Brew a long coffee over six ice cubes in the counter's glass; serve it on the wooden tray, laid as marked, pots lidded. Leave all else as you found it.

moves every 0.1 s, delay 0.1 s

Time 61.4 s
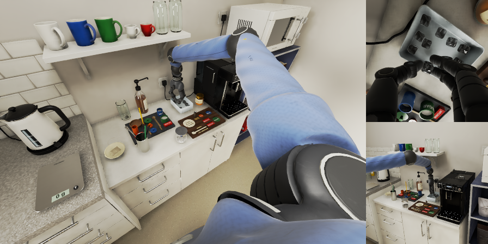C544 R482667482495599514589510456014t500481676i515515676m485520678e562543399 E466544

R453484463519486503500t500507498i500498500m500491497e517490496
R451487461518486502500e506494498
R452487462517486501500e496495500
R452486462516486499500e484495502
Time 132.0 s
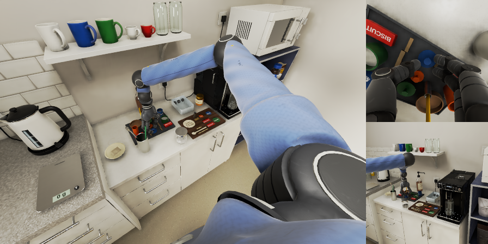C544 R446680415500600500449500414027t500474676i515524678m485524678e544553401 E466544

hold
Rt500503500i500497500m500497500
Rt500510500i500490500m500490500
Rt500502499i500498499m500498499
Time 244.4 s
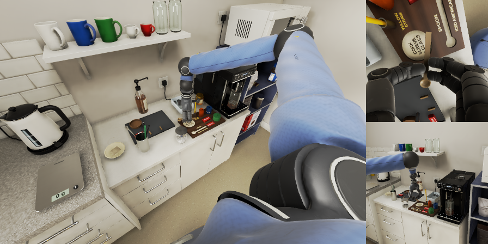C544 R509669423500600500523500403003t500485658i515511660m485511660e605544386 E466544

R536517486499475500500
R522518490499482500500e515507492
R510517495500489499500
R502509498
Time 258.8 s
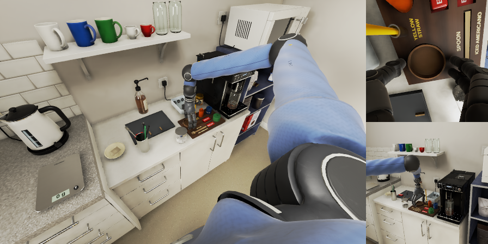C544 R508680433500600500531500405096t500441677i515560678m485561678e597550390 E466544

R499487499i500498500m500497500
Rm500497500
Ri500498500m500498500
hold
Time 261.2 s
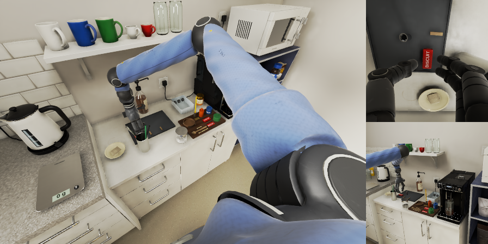C544 R425673403502600500555499416040t500468677i515531678m485530678e521541399 E466544

R500503498
hold
hold
hold
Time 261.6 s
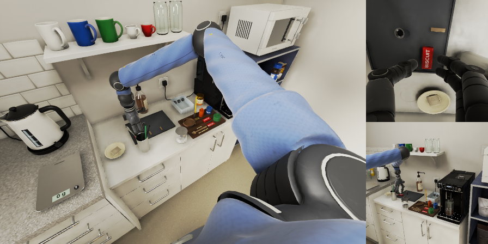C544 R425675403500600500555500417040t500468677i515531678m485530678e522542399 E466544

hold
hold
R501499499
hold
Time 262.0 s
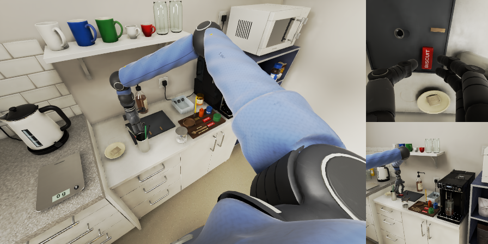C544 R425675403500600500555500417040t500468677i515531678m485530678e522542399 E466544

hold
hold
R501505499
R502512499
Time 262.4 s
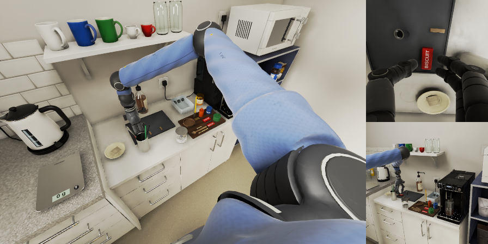C544 R425675403500600500555500417040t500468677i515531678m485530678e522543399 E466544

R501515499
R500512499501501501500
R500506499
R500501498500500500500
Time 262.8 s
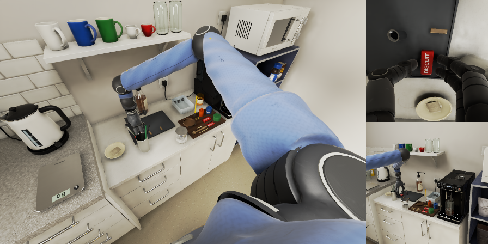C544 R426681403500600500555500416040t500468677i515531678m485530678e522546399 E466544

hold
hold
Rt500505500i500497501m500495500
Ri500490501
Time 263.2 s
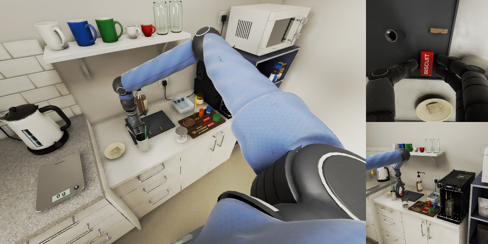C544 R425682403500600500555500416040t500468677i515531678m485530678e522546399 E466544

Rt500506500i500490500m500495500
Rt500505500i500494500m500495500
Rt500505500i500497500m500495500
Rt500503499i500497499m500498499
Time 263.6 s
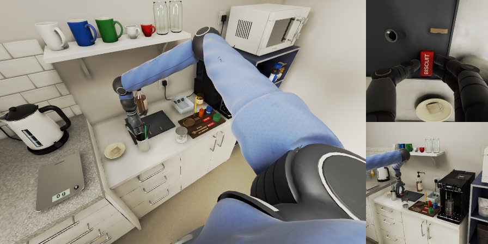C544 R425682403500600500555500416026t500475677i515523679m485524678e522546399 E466544

Rt500505498i500494498m500497499
hold
Rt500506498i500493498m500495499
hold
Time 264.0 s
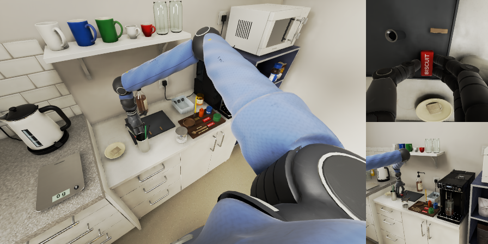C544 R425682403500600500555500416024t500476676i515521678m485523678e522546399 E466544

Rm500496499
hold
hold
R500489500
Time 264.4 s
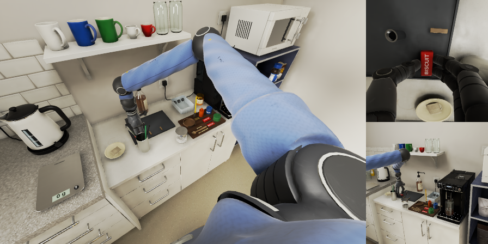C544 R425682403500600500555500416023t500476676i515521678m485522678e522546399 E466544

R501479503
R504472511
R509470521
R517467532e518482500
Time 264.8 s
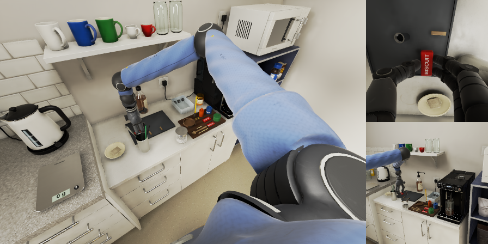C544 R427673407500600500555500416023t500476676i515521678m485522678e526541399 E466544

R526467538e524481500
R536469537e532484500
R545473533e538485499
R552480524
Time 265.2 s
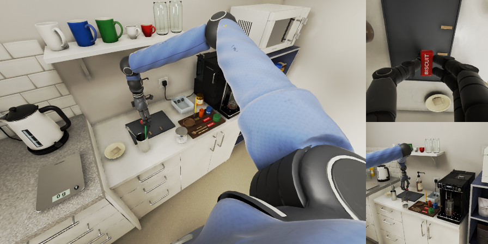C544 R440660423500600500555500416023t500476676i515521678m485522678e540532399 E466544

R556485517
R561492510
R562496505
R562499501e554502492
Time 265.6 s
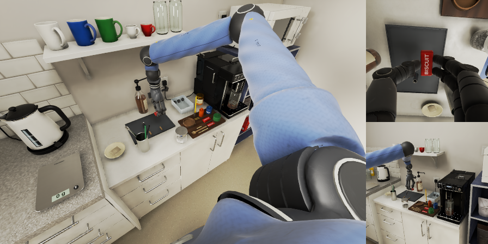C544 R465655430499600500555500416023t500476676i515521678m485522678e565531397 E466544

R562501498e554501489
R562503496
R561504495
R561506494
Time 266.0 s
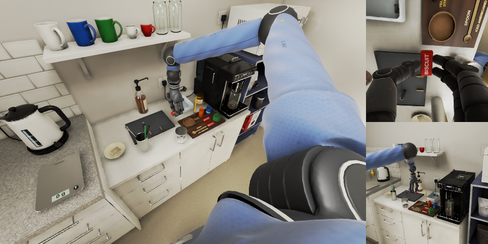C544 R492656430499600500555500416023t500476676i515521678m485522678e589532391 E466544

R562507494e551512481
R561509494e549511479
R560510495
R560512497
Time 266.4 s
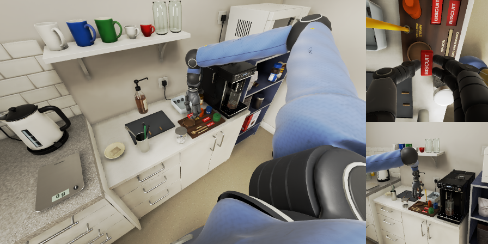C544 R519661428499600500555500416023t500476676i515521678m485522678e612538382 E466544

R559514500
R551517503
R540519505e522520486
R524519505e510516494
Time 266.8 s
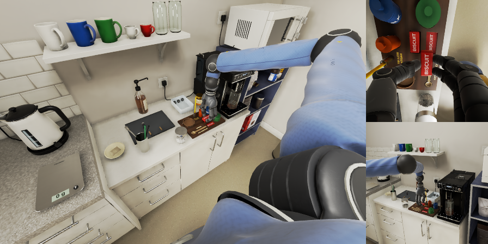C544 R542668429499600500555500416023t500476676i515521678m485522678e627546373 E466544

R511516503
R503508501
R500501499
hold
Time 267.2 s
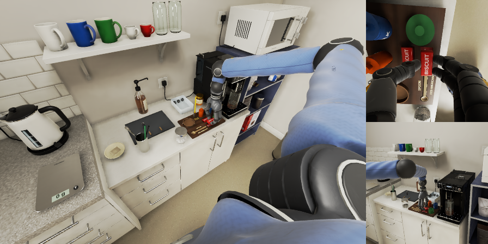C544 R547675431500600500555500416023t500476676i515521678m485522678e628549372 E466544

hold
hold
hold
R499498499
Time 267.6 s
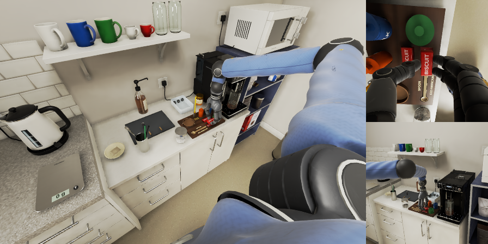C544 R547675431500600500555500416023t500476676i515521678m485522678e628549372 E466544

hold
R499498499
hold
hold
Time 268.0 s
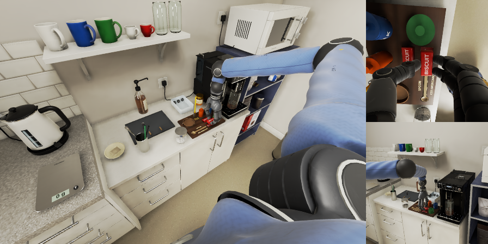C544 R547675431500600500555500416023t500476676i515521678m485522678e628549372 E466544

R500505498500502500500
R500511498500503500500
R500512499
R500509499
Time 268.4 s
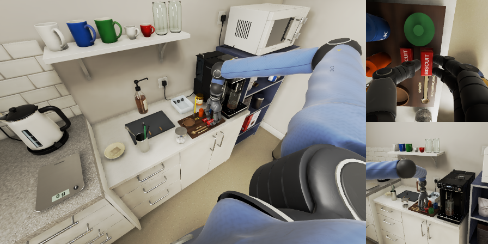C544 R547678431500600500553500415023t500476676i515521678m485522678e627550373 E466544

R500504498
hold
hold
hold
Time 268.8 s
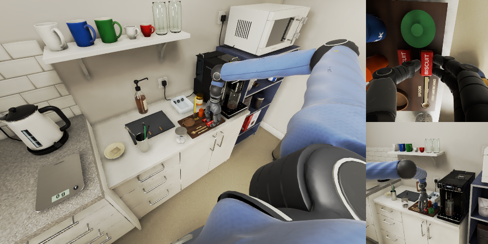C544 R547680431500600500553500415023t500476676i515521678m485522678e627550373 E466544

Rt500504499i500496499m500498499
Rt500501500i500499500m500499500
Rt500499500i500501500m500501500
Rt500498500i500502500m500502500
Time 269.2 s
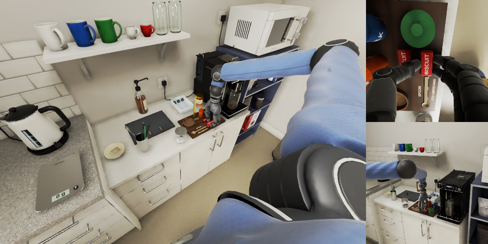C544 R547680431500600500553500415024t500476677i515521678m485523678e627550373 E466544

Rt500497500i500502500m500503500
hold
Ri500501500m500501500
hold
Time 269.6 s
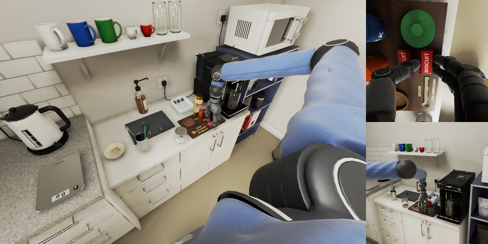C544 R547680431500600500553500415029t500473677i515523678m485525678e627550373 E466544

R500497499
R500491499
R499485499i500502500
R499488499
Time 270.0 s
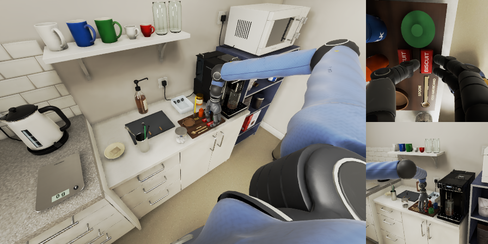C544 R547678431500600500553500415029t500473677i515524678m485525678e628550373 E466544

R500494498
R500498498
hold
R500497499500501500500t500496500i500504500m500504500
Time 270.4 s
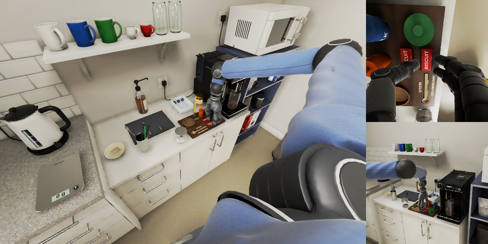C544 R547676431500600500553500415030t500472677i515525678m485525678e628550373 E466544

R503491499502504503500t500488500i500513500m500513500
R507484500504507507500t500480500i500520500m500520500
R516480502505512511500t500476500i500525500m500525500
R524478504506516515500t500478500i500523500m500523500
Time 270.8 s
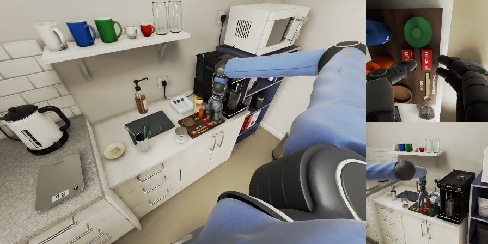C544 R549672431493600504546506411060t500458677i515540679m485540678e639553364 E466544

R530481505506518516500
R533485506506518517500i500507499
R534487507505519517500e542521443
R538488508505521518500e538515442
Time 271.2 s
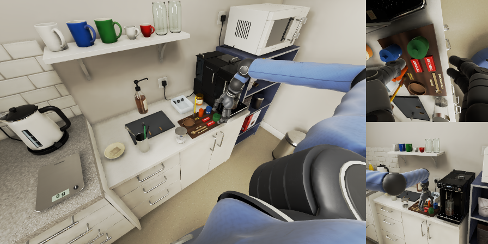C544 R561665435472595516517522404096t500440677i515558678m485559678e659563340 E466544

R543489508504522519500e534516440
R548490509504523521500e531520438
R549490511503523521500e524520444
R552494512502523521500e518524450
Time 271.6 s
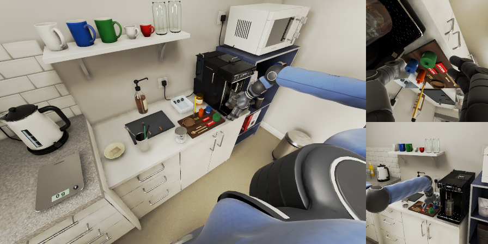C544 R580660440455583533478525406097t500440677i515559678m485559678e672570315 E466544

R550494515501522521500e513525455
R549494519501522521500e508524466
R543494523500520520500e503524478
R529494526500517517500e498523493
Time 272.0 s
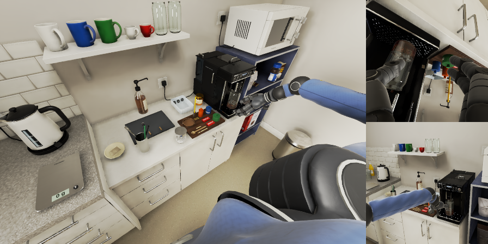C544 R601658449445567550442513420097t500440677i515559678m485559678e676580300 E466544

R514494526500513513500
R500496522500509508500
R492498516500505504500
R493498508501502502500
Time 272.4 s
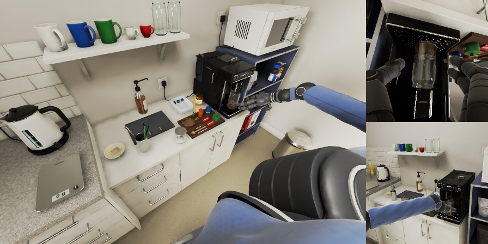C544 R606657460443558558428500430097t500440677i515559678m485559678e674585303 E466544

hold
hold
hold
R493498505
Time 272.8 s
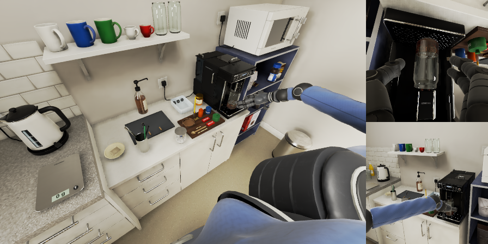C544 R605657461443557559428500431097t500440677i515559678m485559678e674585303 E466544

R486498512e495497518
R481498518e492498526
R480498520
R482497518
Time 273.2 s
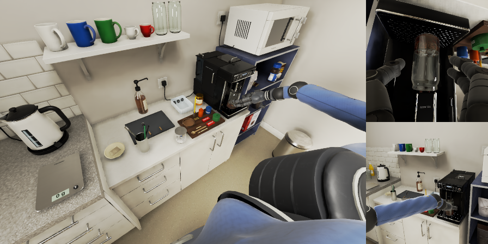C544 R599656467443557559428500431097t500440677i515559678m485559678e671583311 E466544

R486498512
R493497505
R498498501
hold
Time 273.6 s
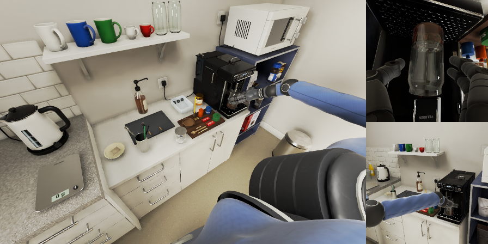C544 R595656472443557559428500431097t500440677i515559678m485559678e670581316 E466544

hold
Rt500505500i500496500m500496500
Rt500513500i500488500m500489500
Ri500488500m500489500
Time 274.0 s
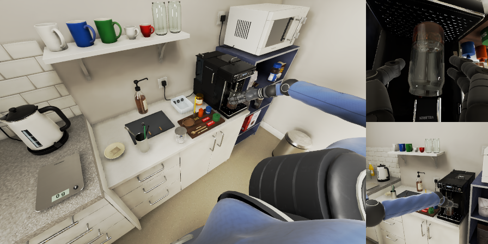C544 R594656472443557559428500431092t500442677i515557678m485557678e670581316 E466544

Ri500488500m500488500
Rt500501500i500498500m500498500
Rt500508499i500494499m500494499
Rt500517497i500488498m500489498
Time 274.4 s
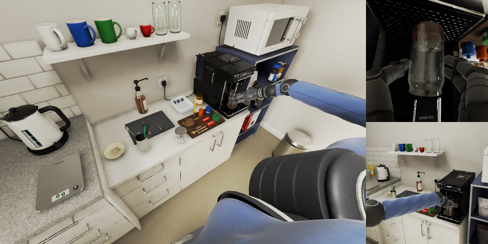C544 R594656472443557559428500431073t500451677i515546678m485547678e670581316 E466544

Rt500523495i500483497m500483497
Rt500521496
Rt500523495i500481497m500482497
hold
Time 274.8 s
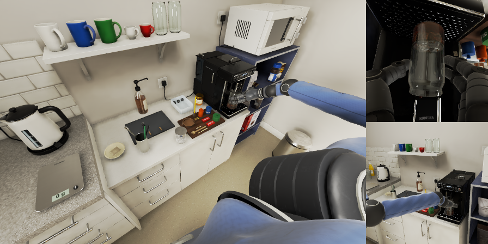C544 R594656472443557559428500431068t500454676i515545677m485546678e670581316 E466544

hold
hold
hold
R500497498
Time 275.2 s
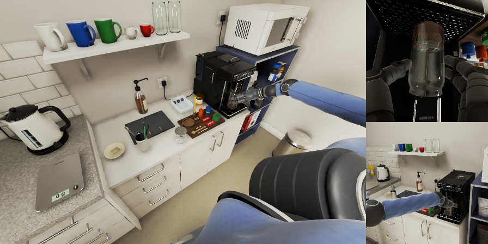C544 R594656472443557559428500431068t500454676i515545677m485545678e670581316 E466544

hold
hold
hold
R499495498
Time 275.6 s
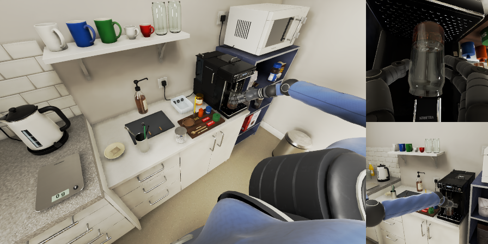C544 R595656472443557559428500431068t500454676i515545677m485545678e670581316 E466544

R500494497
R505494490e502505493
R510496482e505508484
R514497476e507508477
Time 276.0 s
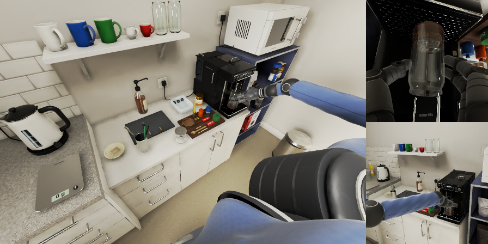C544 R596656469444557559427500431068t500454676i515545677m485545678e671583311 E466544

R515496473500500500500e507508476
R509493474e506507477
R499490476500501500500e505506480
R486486477e504504483
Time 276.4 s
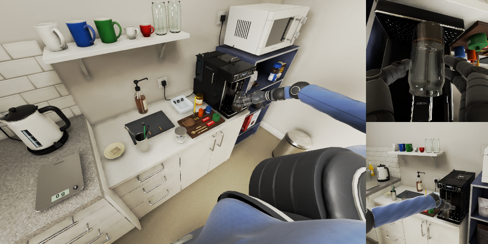C544 R601654459444557560427500432068t500454676i515545677m485545678e674586300 E466544

R475482477500501500500e502506488
R465479477500501500500e501504492
R460479477500501501500e501502494
R456482479500501501500e500502499
